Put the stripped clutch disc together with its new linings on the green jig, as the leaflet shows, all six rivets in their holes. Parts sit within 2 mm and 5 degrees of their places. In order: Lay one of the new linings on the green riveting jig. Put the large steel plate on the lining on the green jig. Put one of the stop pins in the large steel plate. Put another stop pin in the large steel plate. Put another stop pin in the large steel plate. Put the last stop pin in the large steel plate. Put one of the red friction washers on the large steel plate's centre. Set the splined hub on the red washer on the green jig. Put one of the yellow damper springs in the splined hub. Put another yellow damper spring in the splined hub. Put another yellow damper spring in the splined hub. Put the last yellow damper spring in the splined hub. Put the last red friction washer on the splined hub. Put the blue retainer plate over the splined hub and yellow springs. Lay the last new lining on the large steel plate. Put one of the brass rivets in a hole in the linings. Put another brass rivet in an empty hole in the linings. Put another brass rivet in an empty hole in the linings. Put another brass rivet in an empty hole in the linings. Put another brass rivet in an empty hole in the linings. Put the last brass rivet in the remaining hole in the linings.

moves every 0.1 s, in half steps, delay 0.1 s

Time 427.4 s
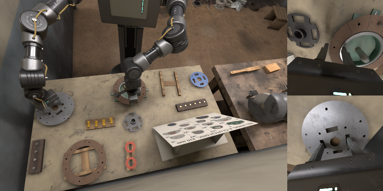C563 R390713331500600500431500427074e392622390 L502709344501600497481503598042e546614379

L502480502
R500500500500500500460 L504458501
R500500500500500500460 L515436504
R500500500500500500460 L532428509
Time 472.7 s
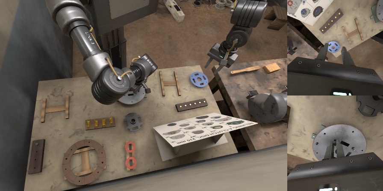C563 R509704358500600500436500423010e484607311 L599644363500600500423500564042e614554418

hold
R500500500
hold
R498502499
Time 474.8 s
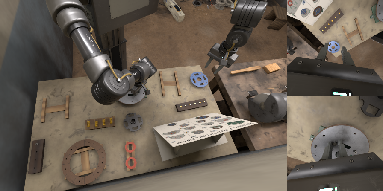C563 R510707358500600500436500423020e483610311 L599644363500600500423500563042e614554418

R479438476
R460438453
R439458427
R426482410500500500504e388468446
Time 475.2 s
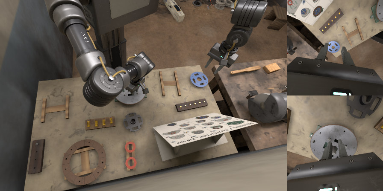C563 R504696352500600500436500423020e479601306 L599644363500600500423500563042e614554418

R420498404e375476452
R422502405e370478460
R420502404e366482472
R420502407e368478480
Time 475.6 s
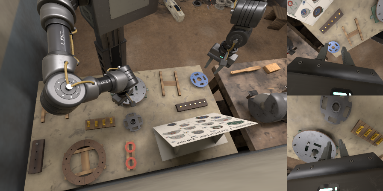C563 R488695332500600500436500423024e454595296 L599644363500600500423500564042e614554418

R420500407
R416502406
R412502409
R410502412
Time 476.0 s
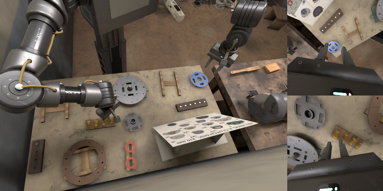C563 R472695313500600500436500423024e428592294 L599644363500600500423500563042e614554419

R406502419
R405502425e405482523
R399502431e408492529
R395502438e407498536
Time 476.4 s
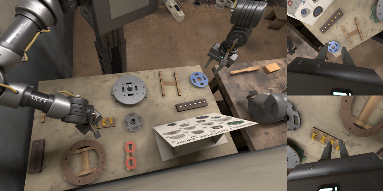C563 R453696297500600500436500423024e406589297 L599644363500600500423500563042e614554418

R386502444e408500541
R384502452
R382502463
R380502471
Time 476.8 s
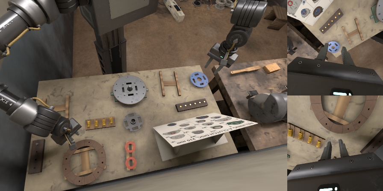C563 R430696286500600500436500423024e388588305 L599644363500600500423500564042e614554419

R379502480
R376504485
R379510489
R379516489
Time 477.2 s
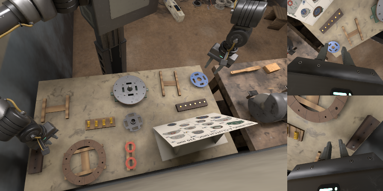C563 R405697282500600500436500423024e374587315 L599644363500600500423500563042e614554419

R393524488
R413532490
R441538493
R469538498
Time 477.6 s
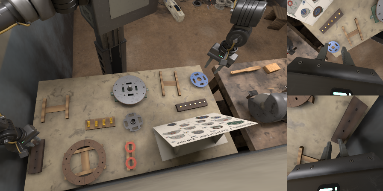C563 R384703280500600500436500423024e369588320 L599644363500600500423500563042e614554419

R489526498
hold
hold
hold
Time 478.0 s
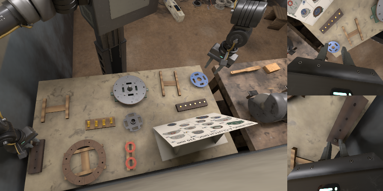C563 R382707279500600500436500423024e370590319 L599644363500600500423500563042e614554419

hold
R500512500
R500524500
R500528500
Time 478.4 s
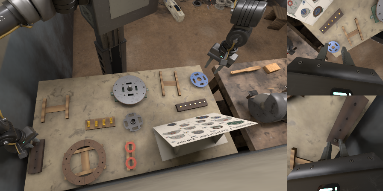C563 R382709280500600500436500423024e371590318 L599644363500600500423500564042e614554418

R500522500
R500516500
R500512500
hold
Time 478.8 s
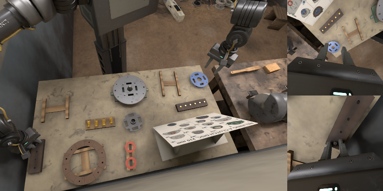C563 R382713279500600500436500423024e373593316 L599644363500600500423500564042e614554418

hold
hold
R499500502500500500476
hold
hold
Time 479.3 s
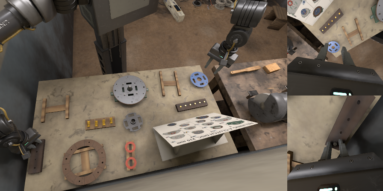C563 R382713279500600500436500423020e374593316 L599644363500600500423500563042e614554419

hold
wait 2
R500492500
R500484500
R502472501
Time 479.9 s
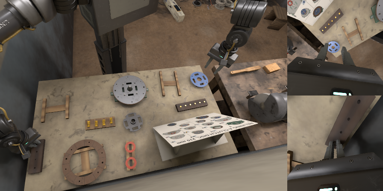C563 R382713279500600500436500423010e374593316 L599644363500600500423500563042e614554419

R503460499
R506440497
R514424492
R542426472
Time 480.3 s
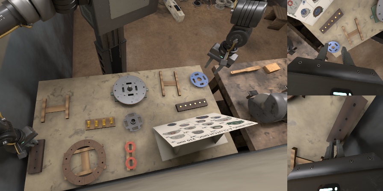C563 R382705279500600500436500423010e369589320 L599644363500600500423500563042e614554418

R571440451
R601466443
R613488455
R618498493
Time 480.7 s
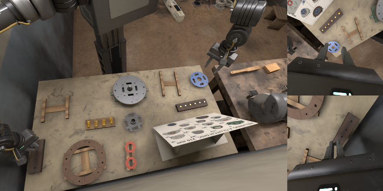C563 R395693271500600500436500423010e373587316 L599644363500600500423500563042e614554419

R616500531
R608498564
R599498580
R594498588e526502483
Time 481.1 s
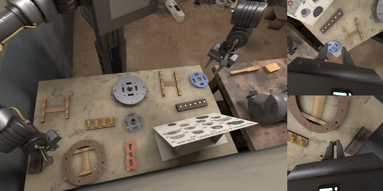C563 R418693275500600500436499423010e381589310 L599644363500600500423500564042e614554418

R590502591e533504480
R587500593e539504477
R585500597
R581500599
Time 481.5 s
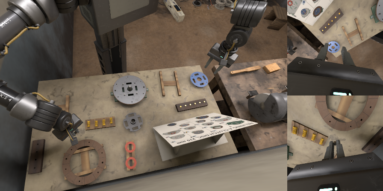C563 R436693293500600499436499423010e387589306 L599644363500600500423500563042e614554418

R580500601
R580500601
R584500598e609524465
R583500600e624524467
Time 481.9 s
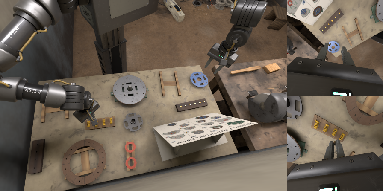C563 R453693313500600499436500423010e401594300 L599644363500600500423500563042e614554418

R582498597e642528477
R581500599e654528487
R581500599e669526500
R581500599e685508514
